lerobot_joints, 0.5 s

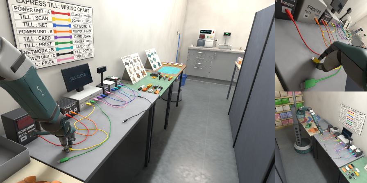R joints 51 71 79 -7 -2, 484 -502 816, -2 -1 -100, 65 -76 0, 5, tips 15 32 124, 16 59 126, 7 45 63. Torso joints 751. Base. Camera -150 -241 1343, 63 -69 -36, -73 -68 5
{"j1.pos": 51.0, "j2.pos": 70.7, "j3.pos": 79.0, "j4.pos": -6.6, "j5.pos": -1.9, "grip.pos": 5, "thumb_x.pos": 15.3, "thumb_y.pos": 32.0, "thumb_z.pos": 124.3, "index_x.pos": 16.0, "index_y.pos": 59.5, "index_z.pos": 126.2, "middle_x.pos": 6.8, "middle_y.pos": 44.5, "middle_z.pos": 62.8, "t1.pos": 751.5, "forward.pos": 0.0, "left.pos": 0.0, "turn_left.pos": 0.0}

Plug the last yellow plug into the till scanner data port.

{"j1.pos": 51.4, "j2.pos": 70.6, "j3.pos": 80.1, "j4.pos": -8.1, "j5.pos": 8.3, "grip.pos": 0, "thumb_x.pos": 16.2, "thumb_y.pos": 38.1, "thumb_z.pos": 123.3, "index_x.pos": 16.6, "index_y.pos": 52.9, "index_z.pos": 124.4, "middle_x.pos": 6.8, "middle_y.pos": 44.5, "middle_z.pos": 65.8, "t1.pos": 751.5, "forward.pos": 0.0, "left.pos": 0.0, "turn_left.pos": 0.0}
